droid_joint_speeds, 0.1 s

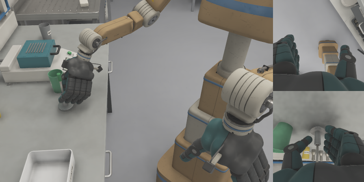R joints 14 29 77 -158 61 104, 606 -474 66, 50 -13 -85, 25 97 0, 44, tips 0 -37 181, 43 33 184, 14 33 184, -14 33 184, -43 33 184. L joints 50 14 60 16 -109 98, 653 241 221, 0 0 -100, 0 -100 0, 156, tips 0 97 180, 43 -93 183, 14 -93 183, -14 -93 183, -43 -93 183. Torso joints 712. Camera 1064 325 783, -59 -51 -63, -66 75 0

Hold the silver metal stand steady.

[0.11, -0.04, -0.21, -0.02, -0.09, -0.05, 0.75, 0.000, -0.018, 0.000, 0.000, 0.000, 0.000, 0.000, 0.000, 0.000, 0.000, 0.000, 0.000, 0.000, 0.000, 0.000, 0.00, 0.00, 0.00, 0.00, 0.00, 0.00, 0.00, 0.000, 0.000, 0.000, 0.000, 0.000, 0.000, 0.000, 0.000, 0.000, 0.000, 0.000, 0.000, 0.000, 0.000, 0.000, 0.000]
